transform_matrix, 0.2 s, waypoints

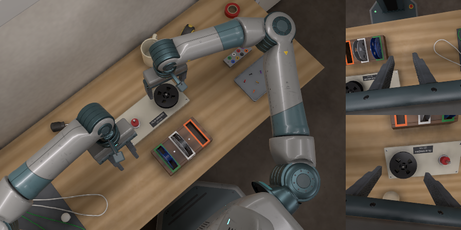R 554 -169 143, 0 0 -100, 21 98 0, 108. L 425 83 207, -29 0 -96, -2 100 1, 47. Base. Camera 219 76 1265, 21 -17 -96, -63 -78 0
right matrix: -0.978 0.207 0.000 0.554 0.207 0.978 0.000 -0.169 0.000 0.000 -1.000 0.143; gripper: 0.108
left matrix: -0.956 -0.024 -0.291 0.425 -0.025 1.000 -0.001 0.083 0.291 0.006 -0.957 0.207; gripper: 0.047
base: 0.000 0.000 0.000

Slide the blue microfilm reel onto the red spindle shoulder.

right matrix: -0.980 0.199 -0.001 0.553 0.199 0.980 0.000 -0.169 0.001 0.000 -1.000 0.143
left matrix: -0.949 -0.028 -0.313 0.420 -0.025 1.000 -0.012 -0.015 0.313 -0.003 -0.950 0.160
base: 0.000 0.001 0.000
